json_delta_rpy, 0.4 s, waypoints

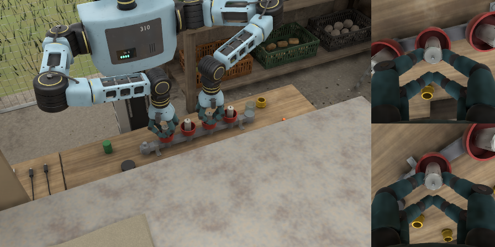R 360 3 896, 0 0 -100, 54 84 0, 17, tips 18 -16 130, 19 17 130, -19 5 126, -19 -6 127. L 366 179 897, 0 0 -100, 24 97 0, 17, tips 18 16 130, 19 -17 131, -19 -5 126, -19 5 126. Base. Camera 1195 -211 1783, -67 24 -70, 36 93 -3

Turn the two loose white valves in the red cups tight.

{"right": {"position": {"x": -13.6, "y": -8.7, "z": 0.6}, "rotation": {"roll": 0.0, "pitch": 0.0, "yaw": -54.8}, "grip": 0.02, "thumb": {"thumb_x": 0.0, "thumb_y": 14.6, "thumb_z": -5.8}, "index": {"index_x": 0.0, "index_y": -23.9, "index_z": -10.9}, "middle": {"middle_x": 0.0, "middle_y": -10.6, "middle_z": -5.8}, "ring": {"ring_x": 0.0, "ring_y": 10.6, "ring_z": -5.8}}, "left": {"position": {"x": -11.6, "y": -14.4, "z": 0.2}, "rotation": {"roll": -0.2, "pitch": 0.0, "yaw": -54.9}, "grip": 0.01, "thumb": {"thumb_x": 0.1, "thumb_y": -24.6, "thumb_z": -12.7}, "index": {"index_x": 0.0, "index_y": 36.9, "index_z": -21.9}, "middle": {"middle_x": 0.0, "middle_y": 22.0, "middle_z": -14.0}, "ring": {"ring_x": 0.0, "ring_y": -22.0, "ring_z": -14.0}}}
